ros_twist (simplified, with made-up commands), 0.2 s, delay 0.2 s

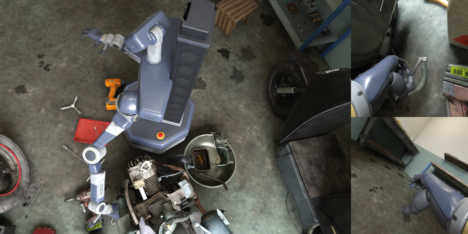R 509 -252 420, 55 -11 -83, 81 -16 56, 70, tips 14 5 125, 21 90 126, 4 90 125, -12 90 121, -27 90 109. L 81 675 81, 16 -13 -98, 95 -23 19, 0, tips 22 -37 107, 20 -57 108, 6 -45 63, -11 -43 56, -22 -42 51. Base. Camera -110 610 1641, -2 -38 -92, -97 -22 11

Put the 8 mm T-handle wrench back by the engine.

right_twist: {linear: {x: 0.000, y: 0.000, z: 0.000}, angular: {x: 0.00, y: 0.00, z: 0.00}}
right_gripper: {position: 0.070}
right_thumb: {thumb_x: 0.000, thumb_y: 0.000, thumb_z: 0.000}
right_index: {index_x: 0.000, index_y: 0.000, index_z: 0.000}
right_middle: {middle_x: 0.000, middle_y: 0.000, middle_z: 0.000}
right_ring: {ring_x: 0.000, ring_y: 0.000, ring_z: 0.000}
right_little: {little_x: 0.000, little_y: 0.000, little_z: 0.000}
left_twist: {linear: {x: -0.002, y: 0.000, z: 0.001}, angular: {x: 0.00, y: 0.00, z: 0.00}}
left_gripper: {position: 0.000}
left_thumb: {thumb_x: 0.000, thumb_y: 0.000, thumb_z: 0.000}
left_index: {index_x: 0.000, index_y: 0.000, index_z: 0.000}
left_middle: {middle_x: 0.000, middle_y: 0.000, middle_z: 0.000}
left_ring: {ring_x: 0.000, ring_y: 0.000, ring_z: 0.000}
left_little: {little_x: 0.000, little_y: 0.000, little_z: 0.000}
cmd_vel: {linear: {x: 0.000, y: 0.000}, angular: {z: 0.00}}
